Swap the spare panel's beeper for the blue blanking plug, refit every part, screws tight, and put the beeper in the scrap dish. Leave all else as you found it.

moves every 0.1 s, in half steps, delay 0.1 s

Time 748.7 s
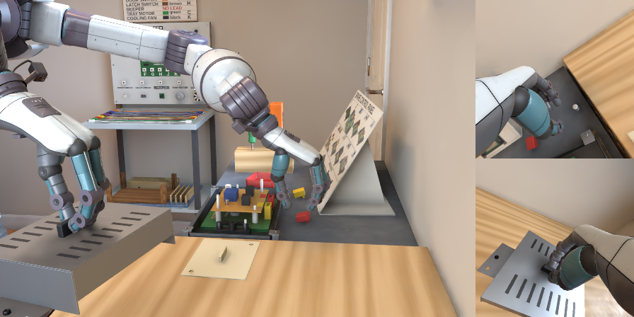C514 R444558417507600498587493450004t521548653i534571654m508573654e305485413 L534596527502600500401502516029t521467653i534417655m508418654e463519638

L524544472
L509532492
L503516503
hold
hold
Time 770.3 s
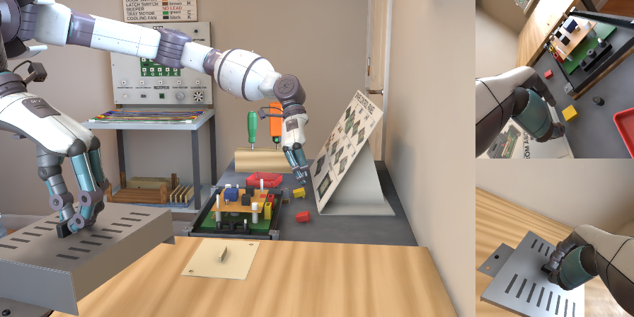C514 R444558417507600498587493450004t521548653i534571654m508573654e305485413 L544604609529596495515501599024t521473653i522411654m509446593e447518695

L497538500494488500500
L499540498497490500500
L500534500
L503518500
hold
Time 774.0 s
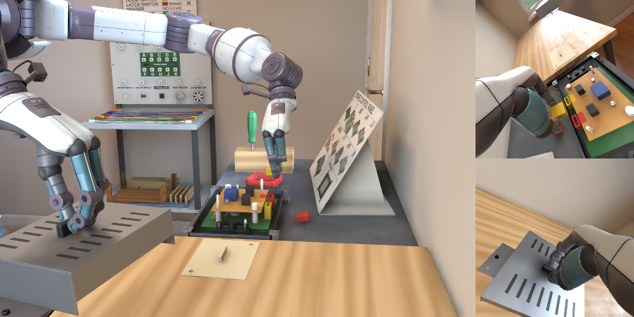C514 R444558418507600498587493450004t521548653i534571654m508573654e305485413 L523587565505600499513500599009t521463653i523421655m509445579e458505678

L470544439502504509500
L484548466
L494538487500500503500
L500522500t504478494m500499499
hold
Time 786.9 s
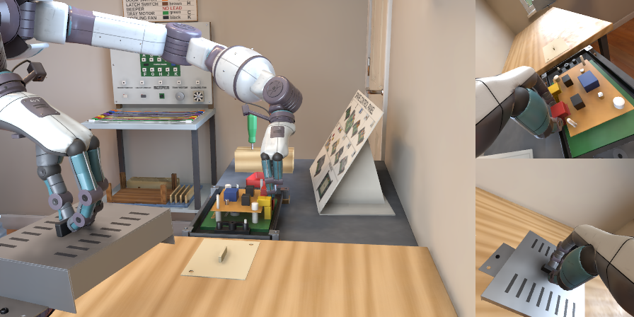C514 R444557418507600498587493450004t521548653i533571654m509572653e305485413 L521601570499600498511502599010t521462653i523420654m509444579e457514677

L498526501
hold
L500516500
L498510501
L498504501
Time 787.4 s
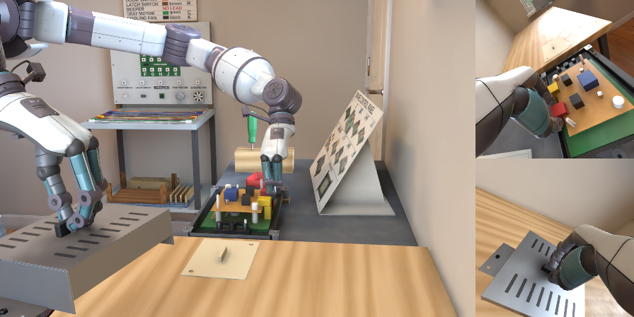C514 R444558418507600498587493450004t521548653i533571654m509572653e305485413 L521602570499600498511502599009t522462653i523420654m509444579e456515676

L500498500
L500496500
L500496500497500500500
Lt501486496i502514496
Lt501484496i502516496
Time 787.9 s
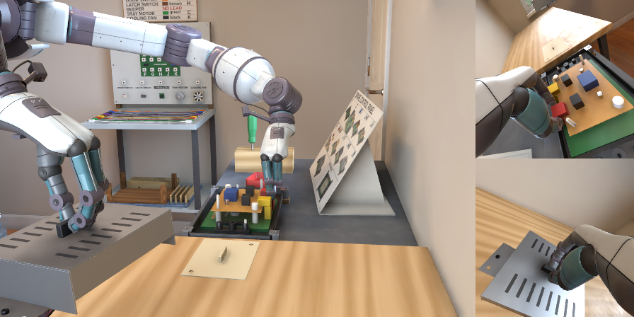C514 R444558417507600498587493450004t521548653i533571654m509572653e305485413 L521602570499600498511502599009t522462653i523420654m509444579e456515677

Lt502482495i503518495
Lt501491498i502509498
Lt500500499i500500499
Lt500501500
Li500499500
Lt500501500i500499500
hold
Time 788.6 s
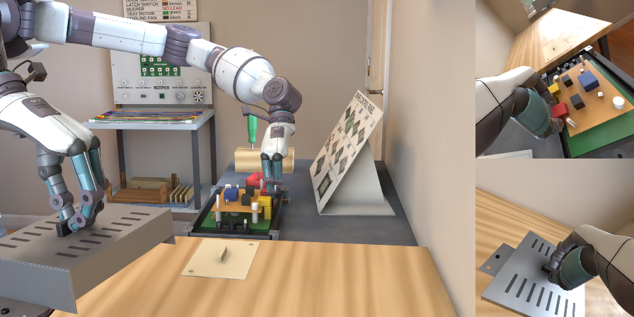C514 R444557417507600498587493450004t521548653i533571654m509572653e305485413 L521601570499600498511503599013t522464653i523418654m509444579e456515677

Lt500505500i499496500m500500501
Lt500508500i499494500m500501506
Lt500507500m500500507
Lm500500507
Lm500500507
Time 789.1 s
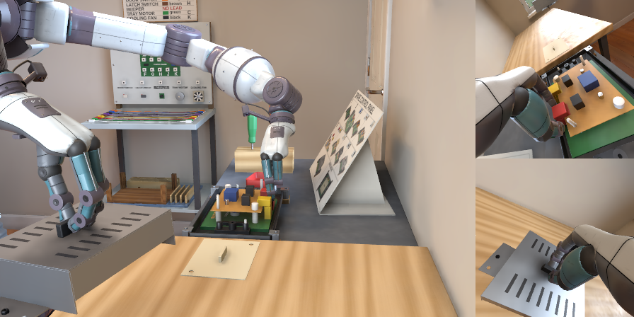C514 R444558417507600498587493450004t521548653i533571654m509572653e305485413 L521601570499600497511503599023t521472653i522412654m509445585e456515677

Lm500501506
Lm499501505
Lm499500503
L498492501
L498478501
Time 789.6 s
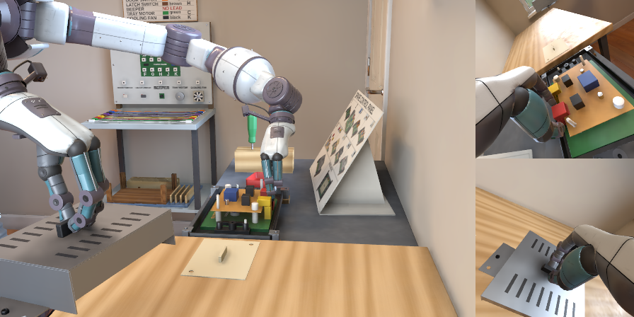C514 R444558417507600498587493450004t521548653i533571654m509572653e305485413 L521602570499600498511503599024t521472653i522411654m508446592e456515677

L500466500e504476505
L500464500
L498472501
hold
hold
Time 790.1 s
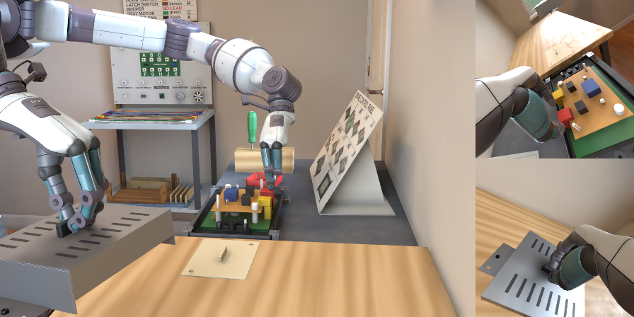C514 R444558417507600498587493450004t521548653i533571654m509572653e305485413 L520594570500600497511503599024t521472653i522411654m508446592e456511679

hold
hold
Lt500501501i499498501
Lt500510502i499488502
Lt500524502i499479502
Lt500535499i500467498
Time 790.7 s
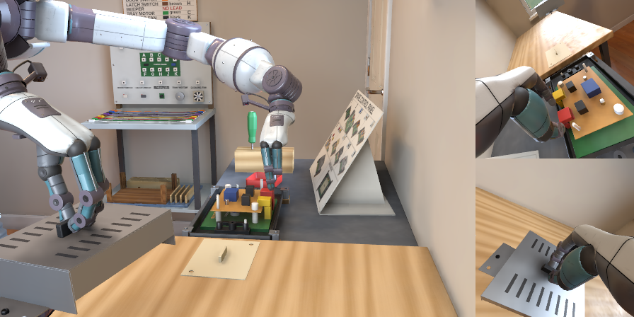C514 R444558417507600498587493450004t521548653i533571654m509572653e305485413 L521594570499600497511503599028t521475654i522407656m508446592e456511679

Lt501528498
Lt500520496i500481496
Ri498485494m499488494 Lt500509498i500492498
Lt500505499
hold
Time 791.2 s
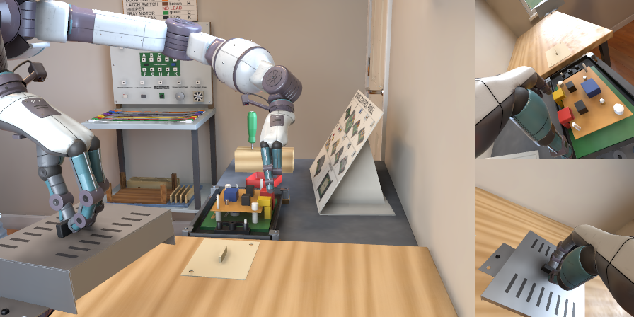C514 R444558417507600498587493450004t521548653i533572654m509572653e305485413 L521594570499600497511503599083t521512652i521371653m508446593e456511679

hold
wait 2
L499482498t500498501i500509502
L498468494500496500500t500495501i500512502
L492460478500488500500t500491501i500514501
L485470460500478500500t500489501i500511500e504466502
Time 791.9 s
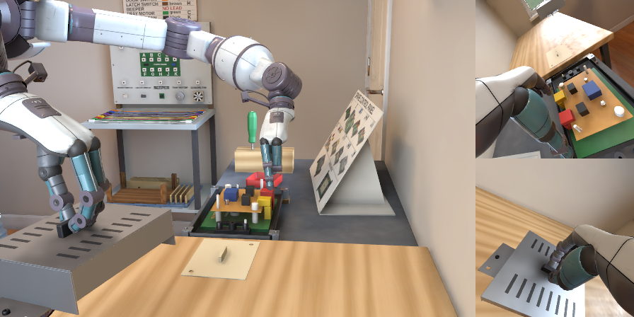C514 R444558418507600498587493450004t521548653i533572654m509573653e305485413 L520591570499600497510503599080t521512652i521378654m508446593e456509680

L481484443499468498500t500488501i500510500e507462496
L477498436499462498500i500510499e511460485
L474506433499460498500t500496498i500511493e513456476
L477502433497460497500t500494499i502511487e516444466
L476504434497462497500t500492499i503510483
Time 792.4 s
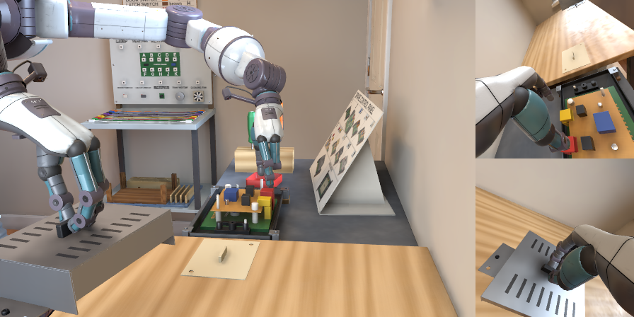C514 R444558417507600498587493450004t521548653i533572654m509573653e305485413 L516588556500600497482503598056t522498654i522397653m508446593e459500677

L475504437497462497500t500491499i503509487e517456455
L477506436497462497500t501490493i502509493e513492460
L476506434497462497500t502488485i501510498e512518461
L477504433497460497500t502489482i501510500
L479500432499460496500t501491486i500505500
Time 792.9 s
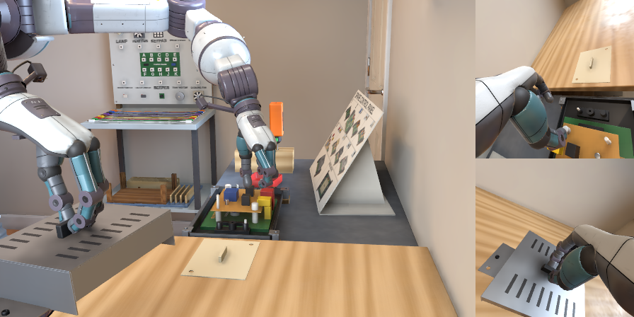C514 R444558417507600498587493450004t521548653i533572654m509573653e305485413 L510589540502600496451504587033t523483647i525413635m508446593e462493666

L477504430499460496500t500491493i500504500
L477504430498460494500t500490498i500502500
L477504430499460496500e509540430
L476504431499460496500t500497500e508532420
L477504430499460496500t500498500e504528412
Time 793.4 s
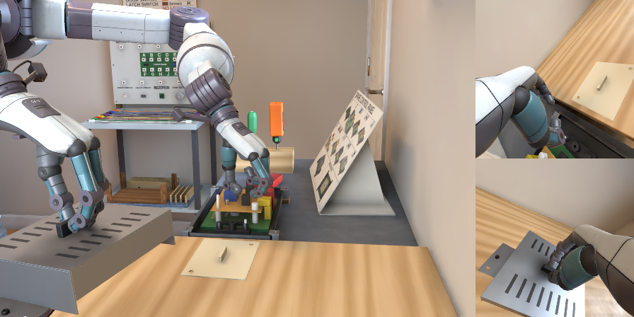C514 R444558417507600498587493450004t521548653i533572654m509573653e305485413 L504590522505600496424507565015t524468633i526420635m508446593e465504652

L476508431499460496500t500498500e500532408
L477504430499460496500t500496500e498528402
L476506431500458497500t501499499i501503499e494528397
L476504431500458497500t500501500i500501500e490526393
L476506431500460497500t500500499e485524392
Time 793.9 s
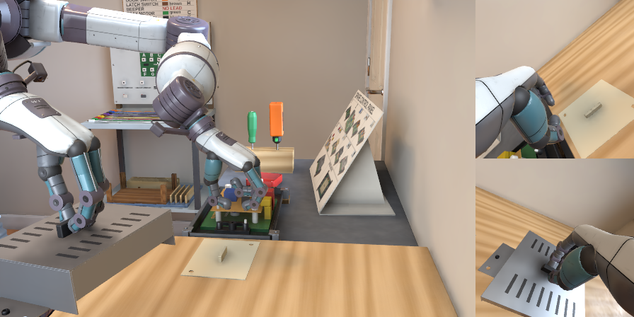C514 R444558418507600498587493450004t521548653i533572654m509573653e305485413 L498591505508600497406509534011t524464633i526420635m508446593e465511629

L477516436500464497500t500499500i500499500e480528396
L482526445500468497500t500498500i500499500e475532406
L487538463502478499500e477532433
L494540484502488499500e485526463
L499528498
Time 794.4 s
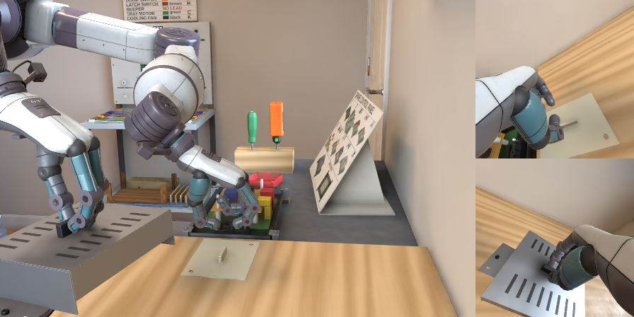C514 R444558417507600498587493450004t521548653i533572654m509573653e305485413 L493596490509600499401510506010t524464633i526420635m508446593e460518606

L500514503
L500500500
hold
hold
hold
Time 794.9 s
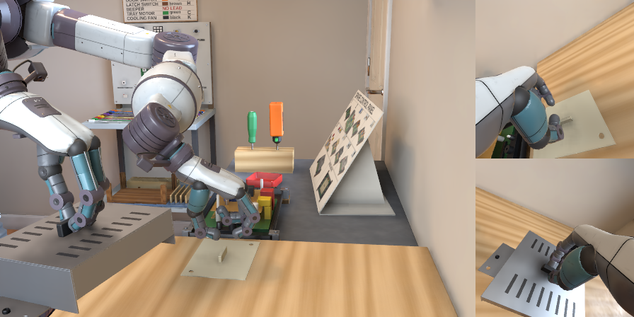C514 R444558418507600498587493450004t521548653i533572654m509573653e305485413 L493599490510599499401510504010t524463633i526420635m508446593e459520604

hold
hold
L497508503500504500500
L495520504502506499500
L497536505502506499500
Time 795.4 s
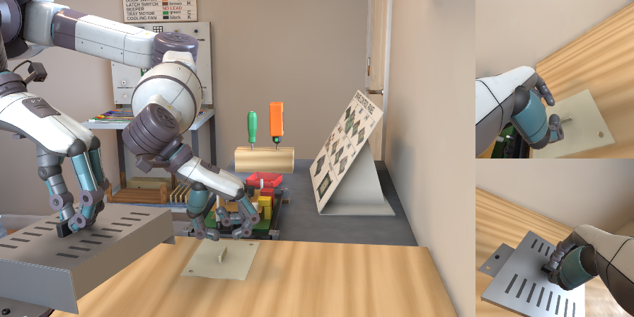C514 R444558417507600498587493450004t521548653i533572654m509573653e305485413 L493600490510599499401510506010t524463633i526420635m508446593e459520605

L498542504500506500500
L500540503
L498528501e496510498
L500514500
hold
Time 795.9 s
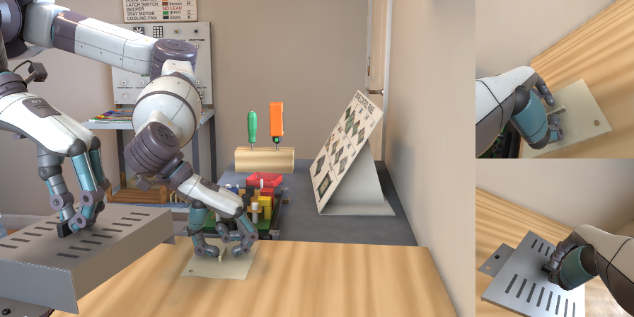C514 R444558418507600498587493450004t521548653i533572654m509573653e305485413 L492609490510599500401510509010t524463633i526420635m508446593e458525605

hold
hold
L500502500t500500501i500502500
Lt500497501i500505500
hold
Lt500497500i501505500
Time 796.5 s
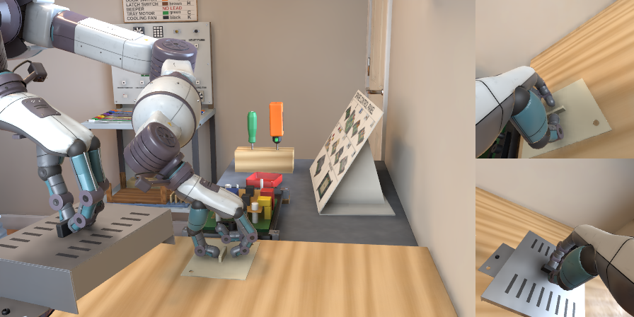C514 R444558418507600498587493450004t521548653i533572654m509573653e305485413 L492609490510599499401510509007t524461633i526423635m508446593e458525605

Lt500497500i501505500
Li501505500
Lt500498501i500505500
Lt500497501i500505500
Lt500497500i500505500
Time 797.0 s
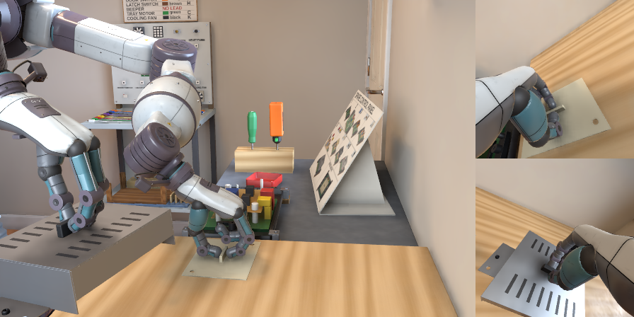C514 R444558418507600498587493450004t521548653i533572654m509573653e305485413 L492609490510599499401510509000t524457633i527430636m508446593e458525605

Lt500496500
Lt500501500i500501499
Lt501498499i501503498m500500499
Lt501495497i501506496m501501496
Lt501492497i502508496
L500498500t501493497i501507496m500500496
L500486500t501492497m500500496
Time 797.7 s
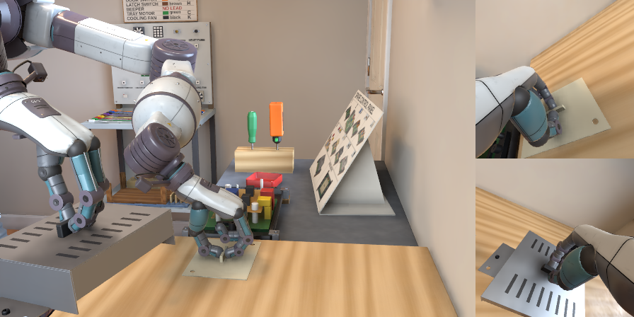C514 R444558418507600498587493450004t521548653i533572654m509573653e305485413 L492609490510599499401510509000t524455632i528433635m509446589e458525605

L501470502i501508496m500500496
L501450507m500500496
L501438520m500500496e516464525
L506444550e521462553
L510458580500498500500m500500496e523468580
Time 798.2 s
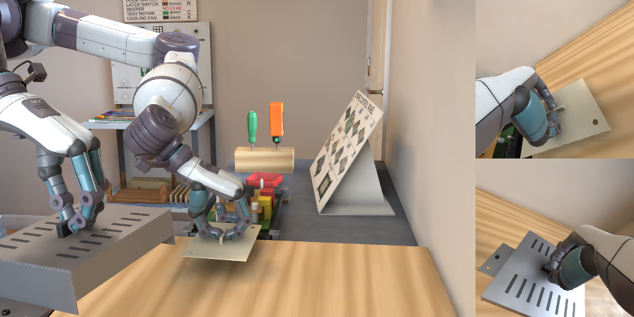C514 R444558417507600498587493450004t521548653i533572654m509573653e305485413 L493599493511599499401511509000t524455633i528434635m509446583e460520608

L514474603e520476598
L515482610e516480605
L515484613501498502500m500498498e510480607
L514486612e504482607
L514484612501498502500e500480608
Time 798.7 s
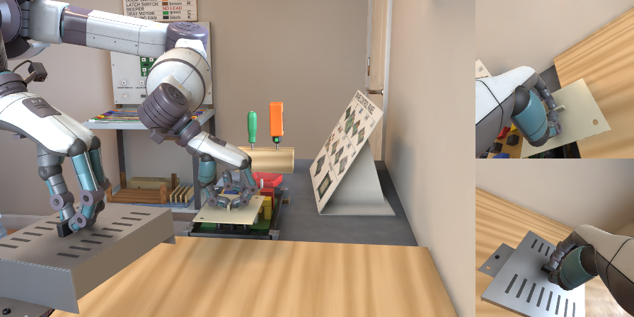C514 R444558418507600498587493450004t521548653i533572654m509573653e305485413 L496593519511599499401511507000t524455633i528434635m509445579e464514632

L514484612e496480606
L514486612501498502500e490480606
L515486610e484478605
L515484610501498502500e479478605
L514488609501496502500e476480602
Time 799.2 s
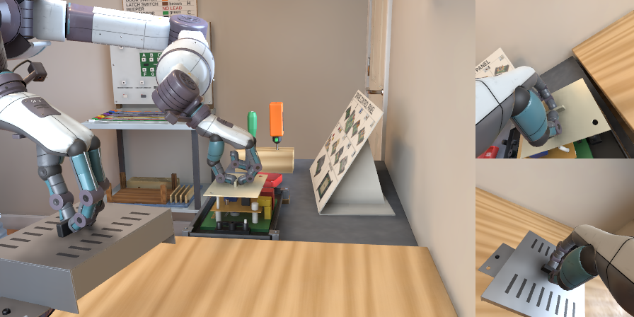C514 R444557418507600498587493450004t521548653i533572654m509573653e305485413 L500589547511599500401511506000t524455633i528434635m509444578e463509659

L512506592e476492583
L510526570e480504559
L505538540e487514532
L502536514e493518511
L500522500500500500500e499512498
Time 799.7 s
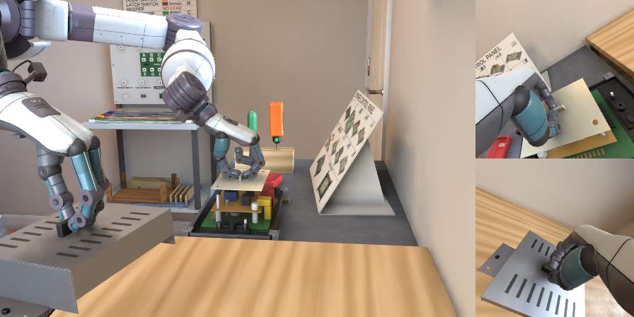C514 R444558418507600498587493450004t521548653i533572654m509573653e305485413 L502593566510599500401510505000t524455633i528434635m509444578e457508678

hold
L498502501
hold
hold
hold
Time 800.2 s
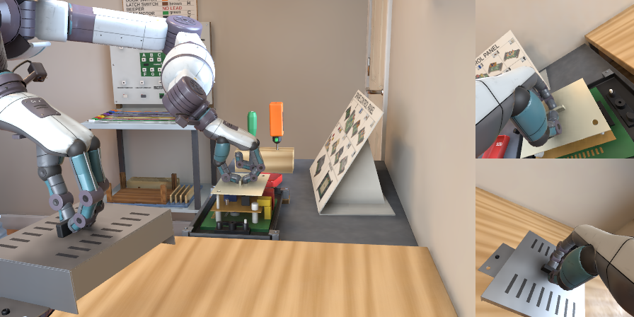C514 R444558418507600498587493450004t521548653i533572654m509573653e305485413 L502595566510599500401510505000t524455633i528434635m509444578e457509678

Rt505530487
L498502501
L497506503497498500500
L495510504
L497510503497498500500
L498508501
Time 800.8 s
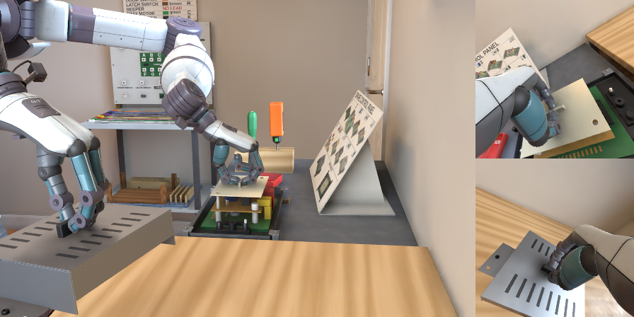C514 R444558418507600498587493450004t521548653i533572654m509573653e305485413 L502597566510599499401510504000t524455633i528434635m509444578e457511678

L500510500
L500512500
L500512500
L500508500
hold
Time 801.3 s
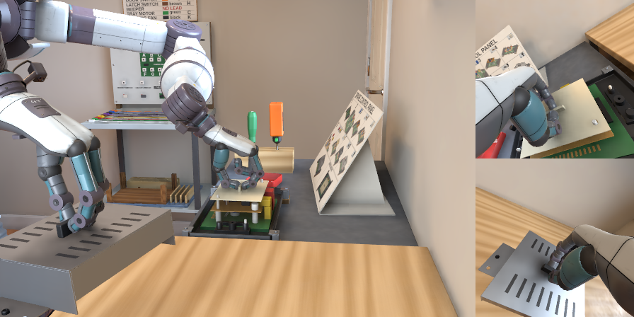C514 R444558417507600498587493450004t521548653i533572654m509573653e305485413 L502599566510599498401511503000t524455633i528434635m509444578e456513678

hold
Lt501496498i501504498
Lt500501500i500501500
Li500499500
Lt500501500
Lt500501500i500499500
Lt500502500i500498500
Lt500506500i499494499m500500501
Lt500510501i498487499m500501506
Lt500513502i498489500m500500507
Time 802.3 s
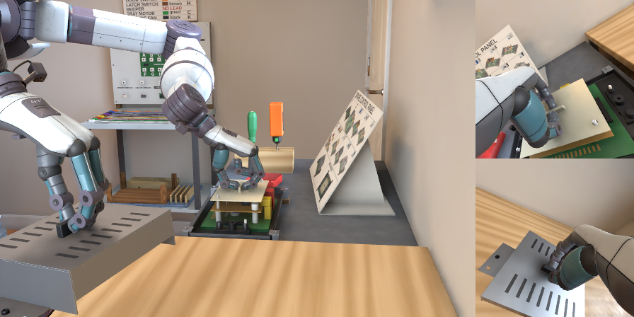C514 R444558417507600498587493450004t521548653i533572654m509573653e305485413 L502599566510599498401511503000t524457632i527430635m509444579e456513678

Lt500511502i499494501m500500507
Lt501508501m500500507
Lm500501506
Lm500501506
hold
